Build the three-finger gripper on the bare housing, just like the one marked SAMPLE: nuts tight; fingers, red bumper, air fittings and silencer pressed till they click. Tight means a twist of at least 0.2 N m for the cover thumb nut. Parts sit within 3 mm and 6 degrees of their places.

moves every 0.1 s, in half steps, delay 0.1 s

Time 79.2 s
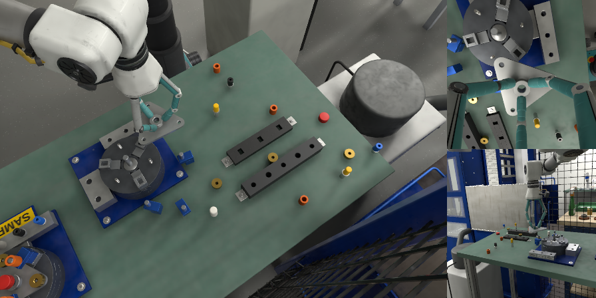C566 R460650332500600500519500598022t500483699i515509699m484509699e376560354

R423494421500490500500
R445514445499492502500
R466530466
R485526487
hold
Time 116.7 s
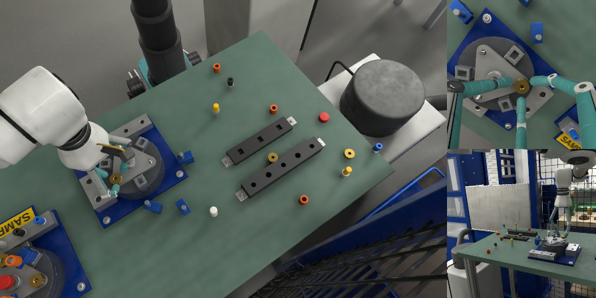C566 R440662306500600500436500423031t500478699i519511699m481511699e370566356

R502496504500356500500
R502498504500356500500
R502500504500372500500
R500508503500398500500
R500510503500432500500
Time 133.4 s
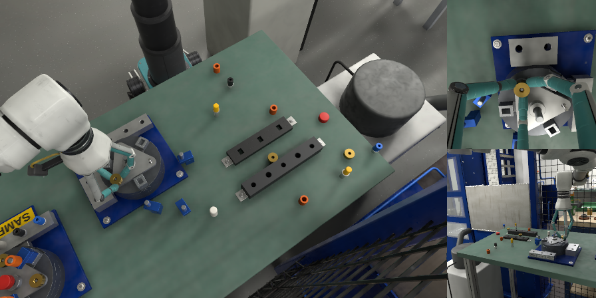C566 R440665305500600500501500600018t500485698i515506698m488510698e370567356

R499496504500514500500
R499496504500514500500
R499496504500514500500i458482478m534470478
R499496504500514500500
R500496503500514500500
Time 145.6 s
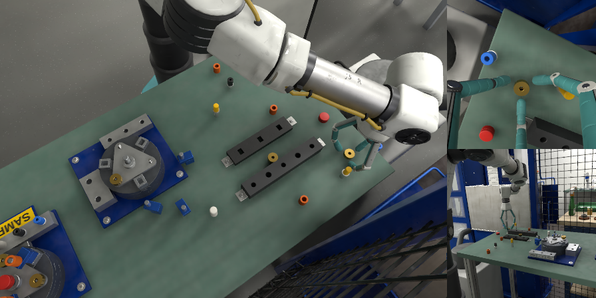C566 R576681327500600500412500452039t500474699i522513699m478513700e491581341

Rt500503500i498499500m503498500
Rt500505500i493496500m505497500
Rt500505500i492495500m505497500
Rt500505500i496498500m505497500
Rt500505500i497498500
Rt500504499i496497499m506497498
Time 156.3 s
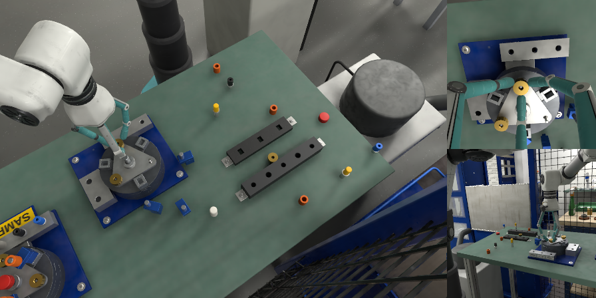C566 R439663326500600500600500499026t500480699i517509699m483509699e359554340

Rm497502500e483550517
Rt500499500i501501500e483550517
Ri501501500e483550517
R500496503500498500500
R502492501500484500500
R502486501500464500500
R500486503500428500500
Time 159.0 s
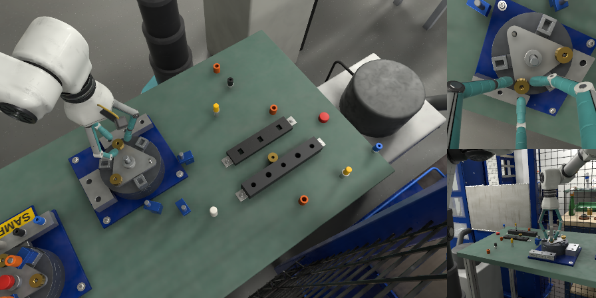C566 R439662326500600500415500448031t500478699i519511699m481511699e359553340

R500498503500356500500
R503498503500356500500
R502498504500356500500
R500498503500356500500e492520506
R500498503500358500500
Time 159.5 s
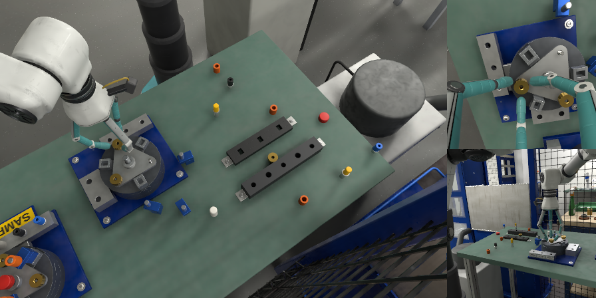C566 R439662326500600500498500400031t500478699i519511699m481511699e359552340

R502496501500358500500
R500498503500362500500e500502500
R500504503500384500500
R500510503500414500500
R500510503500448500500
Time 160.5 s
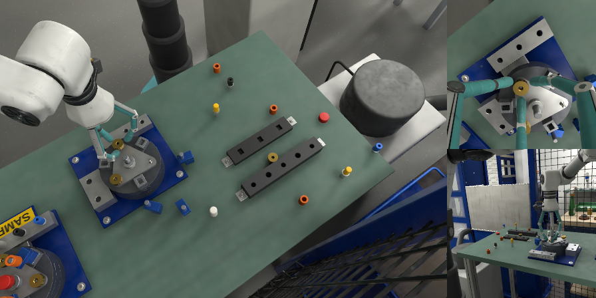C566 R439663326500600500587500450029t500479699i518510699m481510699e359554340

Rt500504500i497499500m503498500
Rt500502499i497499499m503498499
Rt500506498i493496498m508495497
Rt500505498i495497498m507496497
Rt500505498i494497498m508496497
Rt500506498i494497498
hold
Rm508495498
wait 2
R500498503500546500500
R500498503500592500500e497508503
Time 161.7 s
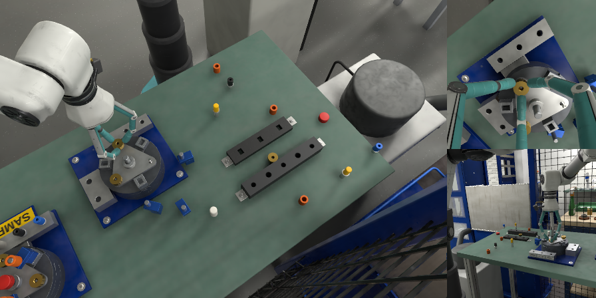C566 R439663326500600500587500450021t500482698i515508698m485509699e359554340

R502498504500630500500
R502498504500644500500i493497498m507494497e495512503
R502498504500648500500
R502498504500650500500e493510505
R500498503500650500500t500506498i492496497m509493496
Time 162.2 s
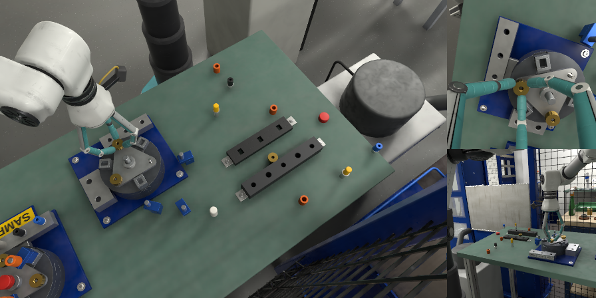C566 R439663326500600500527500404021t500483698i514508698m485509699e359555340

R500498503500650500500t500507498i491495497m511492496
R500498503500650500500t500508498i489494496m512491495
R502498504500650500500
R502496504500652500500
R503496503499652502500
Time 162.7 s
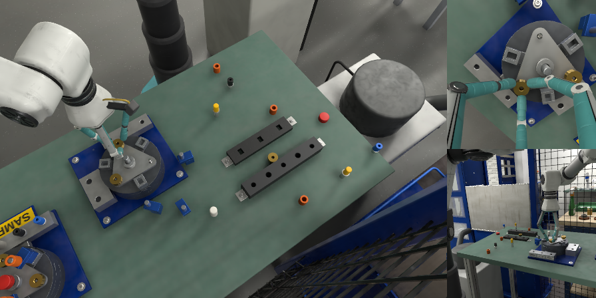C566 R439664326500600500432500427020t500483698i514508698m485509699e358555341

R503498503499650502500
R503498503500650500500
R502498504500650500500
R500496503500652500500
R502496504500650500500
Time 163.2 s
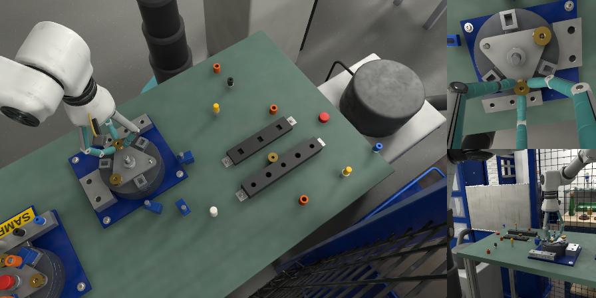C566 R439664326500600500402500521020t500484698i515508698m486509699e359555340

R503496503499650502500
R503496503499650502500
R503496503500652500500i487495496m510490496
R502498501500652500500
R502496501500652500500
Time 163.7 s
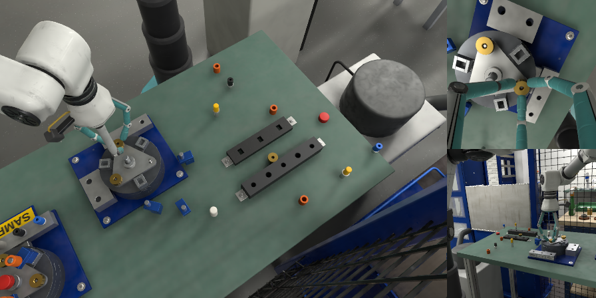C566 R439664326500600500468500595020t500483698i515508699m486509699e359554340

R502496501500650500500
R503496503499650502500
R503498503499650502500
R502498504499650502500
R502496501500650500500
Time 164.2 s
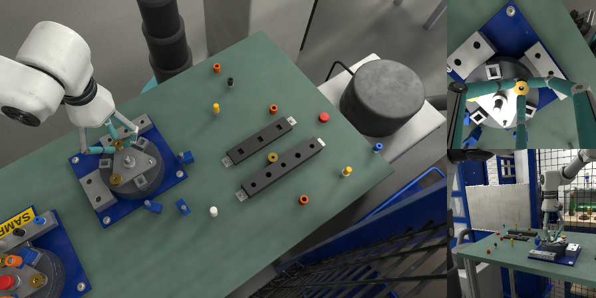C566 R439664326500600500565500576021t500483699i515508699m485508699e359554340

R502496501500644500500t500506498i491497497m508494497
R502496501500606500500t500502499i497499499m503498499
R500496503t500499500i501500500m500501500
Ri501501500m499501500e476550525
R500496503500508500500t500499500i501502500m498501500e465610547
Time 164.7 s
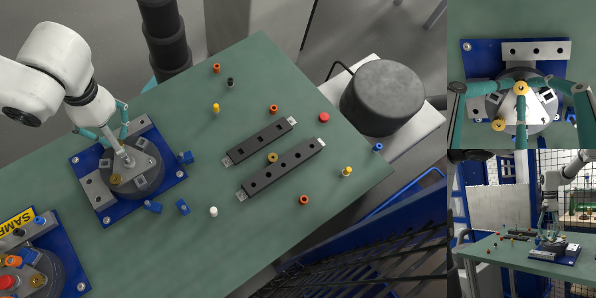C566 R439664326500600500600500502023t500481699i516507699m485508699e360553340

Rt500498500i502502500m498501500
Rt500499500
Rm499500500
Rt500499500i501501500m498501500
hold
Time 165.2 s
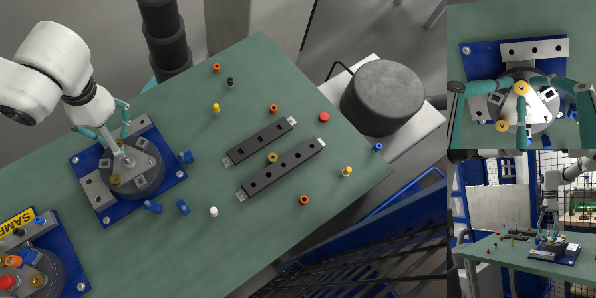C566 R439663326500600500600500498028t500480699i518510699m483510699e356567345

R500496503500496500500
R500490503500484500500m499501500
R500486503500464500500
R500486503500428500500
R500490503500396500500t500499500e497488500
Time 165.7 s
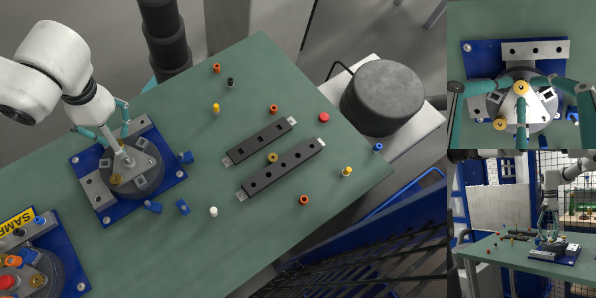C566 R439662326500600500600500505030t500479699i519511699m481511699e355567345

R502494501498372499500t500499501i501501501e497486500
R502498501500362500500
R500498503500358500500e500486497
R500498503500358500500
R500498503500358500500e496492502
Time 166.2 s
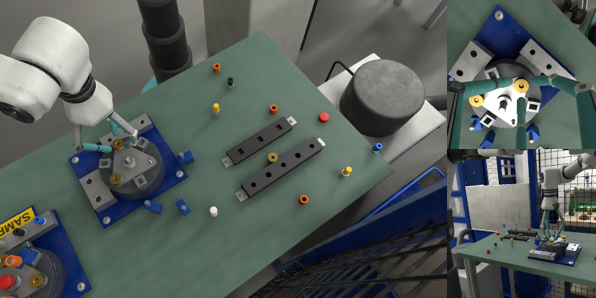C566 R439662326500600500565500576032t500477700i520512700m481511699e356563344

R500498503500358500500
R500498503500358500500e497490500
R503498503500356500500
R502498501500356500500e501492498
R500498503500356500500
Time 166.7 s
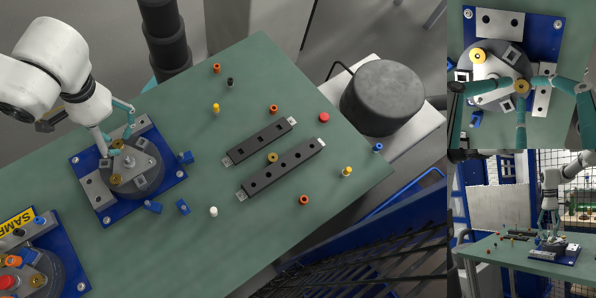C566 R439662326500600500473500596032t500477700i520512700m481511699e356561343

R500498503500358500500
R500498503501358498500e500490500
R502498501501358498500
R502498501500358500500e500496500
R500498503500358500500
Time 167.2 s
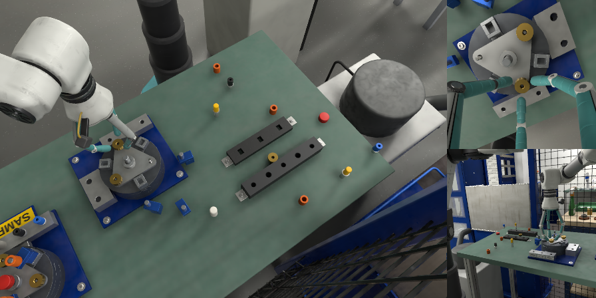C566 R439662326500600500405500531032t500477700i520512700m481511699e357559342

R500496503500356500500
R500496503500356500500e500490500
R500498503501356498500
R502498504501358498500e499496502
R500498503501358498500
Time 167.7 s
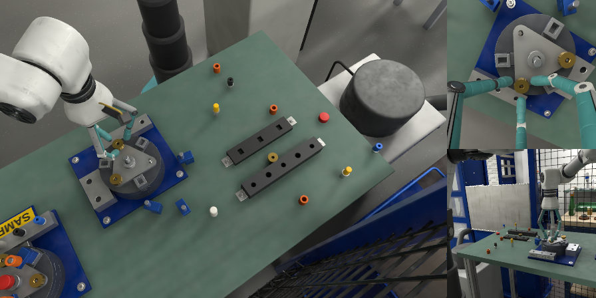C566 R439662326500600500421500438032t500477700i520512700m481511699e358557342

R500498503500358500500
R500498503500358500500e500492497
R502498501500356500500
R502498501500356500500e501494498
R500498503500356500500
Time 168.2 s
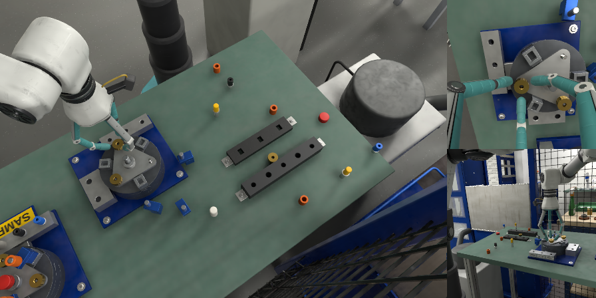C566 R439662326500600500507500400032t500477700i520512700m481511699e358555341

R500498503500362500500e500496500
R502504504500386500500
R500508503500414500500
R500510503500448500500
hold
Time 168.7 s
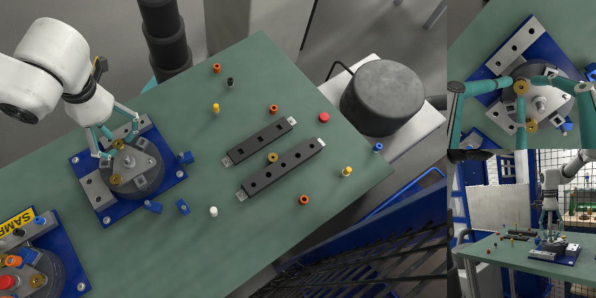C566 R439662326500600500581500441032t500477700i520512700m481511699e359554340

hold
Rt500504500i497498500m502499501
Rt500506500i495497500m504498501
Ri495497500m504498500
Rt500504499i496498499m504498499
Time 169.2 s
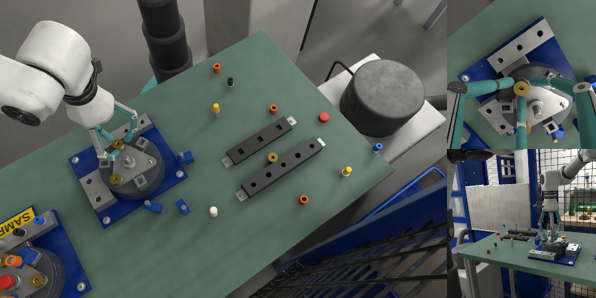C566 R439663326500600500587500450027t500481700i517510700m482510700e359554340

R502498501t500502500i498499500
hold
Rt500502500
Rt500503499i498499499
Rm503498500
hold
Ri497498499
R502498504500524500500t500504498m504498499
R502498504500568500500e495508503
R502498504500610500500
R502498501500636500500t500504499i496499499
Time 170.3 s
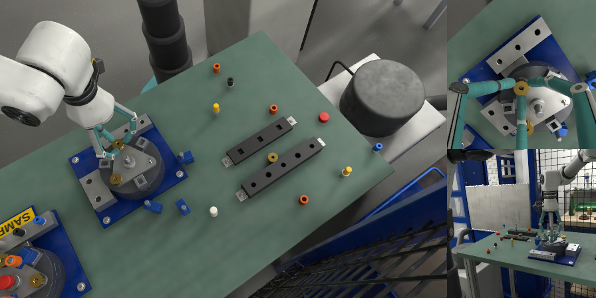C566 R439663326500600500581500441022t500482699i515508700m485509700e359554340

R500498503500646500500e493506505
R500498503500650500500m504496498
R500498503500650500500t500505499e492512506
R500498503499650502500i496499499
R500498503499650502500m504495498
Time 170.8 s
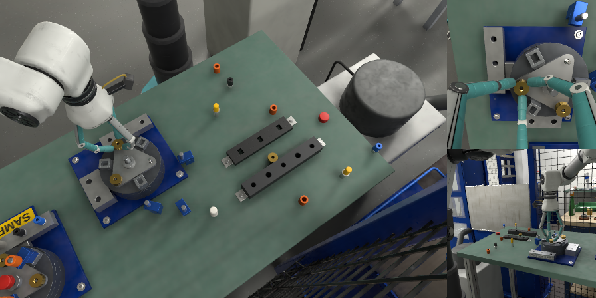C566 R439664326500600501497501400022t500483699i515508700m485510700e359555341

R502496501499652502500i495499499
R502498501500652500500m504494498
R500498503498652499500
R500498503498650499500
R502498504499650502500m505493498
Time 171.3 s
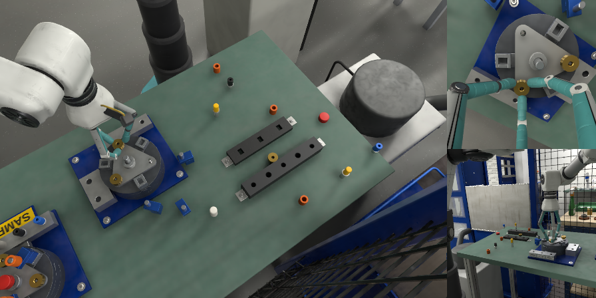C566 R439664326500600500412500452022t500483699i515509700m485510700e359555341

R502498504500650500500
R502498504500650500500
R502496504500650500500i494498499
R502496504500650500500t500505499i494498498m505492497
R502496504500652500500m505492498
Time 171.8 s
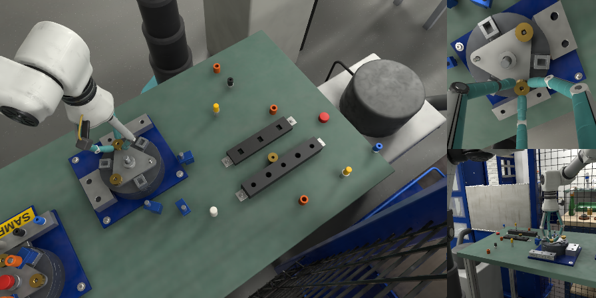C566 R439664326500600500413500550021t500483699i515509700m485509700e359555341

R503498503500652500500
R503498503500652500500i493498498
R503498503500650500500t500506499
R503496503500650500500
R503496503500650500500
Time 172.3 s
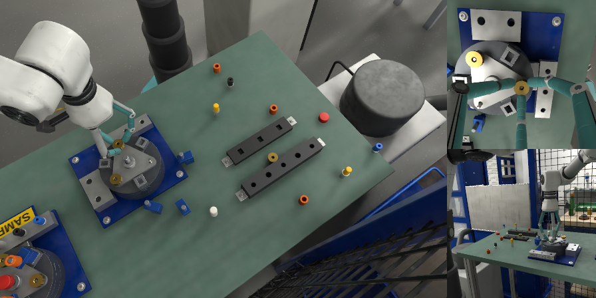C566 R439664326500600500499500600021t500483700i515508700m485508700e359554340

R503498503500650500500m506493497
R503498503500650500500
R502498501500652500500t500507498i492498497
R502498501500652500500
R502496501500626500500t500502498i497501498m501496498
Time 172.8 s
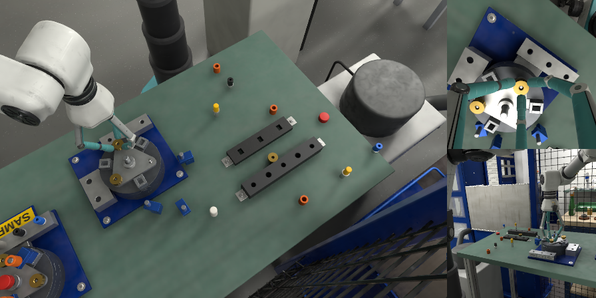C566 R439664326500600500585500553021t500482700i515508700m485508700e359554340

R502496501500582500500t500499498i499502498m499497497
Rt500499498i500503498m499498497
R500496503t500499499i501502499m499499499
Rt500499500i502501501m498502501
Rt500498500i504500502m497504502
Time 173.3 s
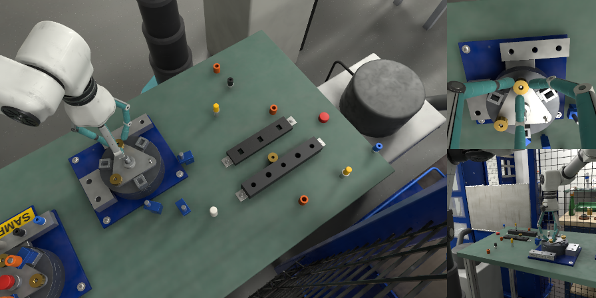C566 R439663326500600500600500499024t500480698i515511697m484506697e359554340

Rt500497501i504500502m497505502
hold
R500494503500492500500
R500488503500476500500
R500486503500446500500
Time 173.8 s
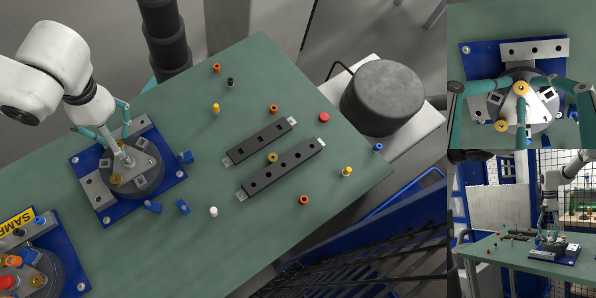C566 R439663326500600500600500499032t500477699i519511700m481511699e359554340

R500488503500410500500
R500494503500382500500
R502496501500366500500
R502498501500360500500
R500498503500358500500
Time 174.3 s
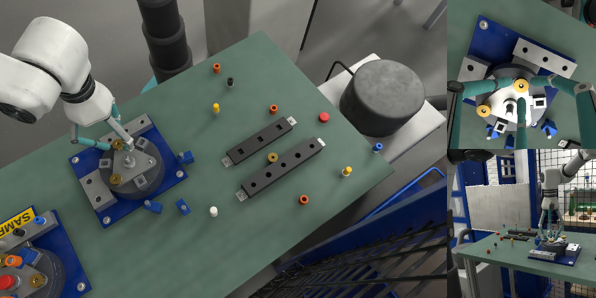C566 R439662326500600500584500555032t500477699i519511700m480511699e359552340

R500498503500358500500
R500498503500358500500
R502498504500358500500
R500498503500358500500e484534513
R500498503500358500500
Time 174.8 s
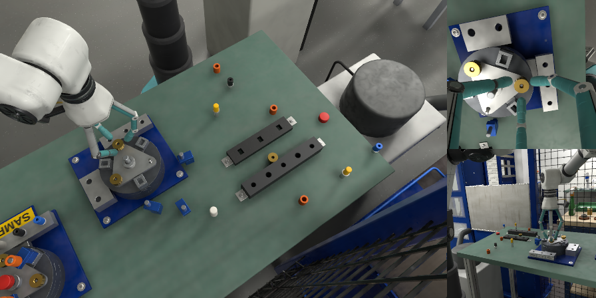C566 R439662326500600500502500600032t500477699i519511700m480511699e360549339

R500498503498356499500
R500498503500352500500
R502498504500354500500
R503496503500356500500
R500498503500358500500
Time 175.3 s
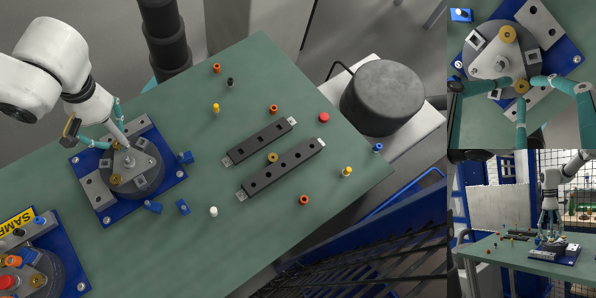C566 R439662326500600500418500557032t500477699i519511700m480511699e359552340

R500496503501358498500
R500498503501358498500e484532513
R500498503500356500500
R502498501500354500500
R502498504500352500500
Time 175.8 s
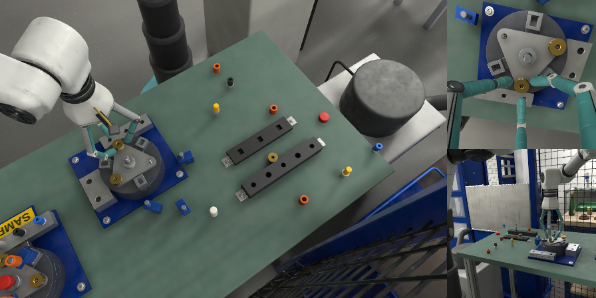C566 R439661326500600500406500466032t500477699i519511700m480511699e359553341

R500498503500356500500
R500498503500358500500
R500498503500358500500
R500498503501356498500e489524509
R503498503500356500500
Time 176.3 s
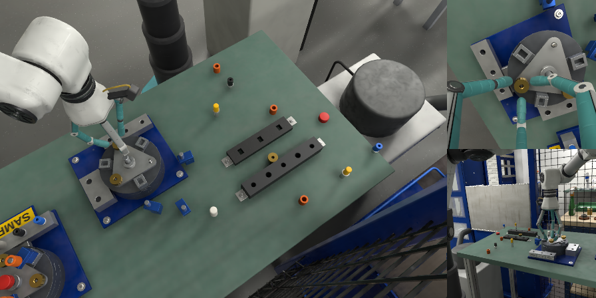C566 R439662326500600500478500403032t500477699i519511700m480511699e359552340

R502498501500356500500e491524508
R500498503500358500500
R500502503500372500500
R500508503500398500500e503498497
R500510503500432500500
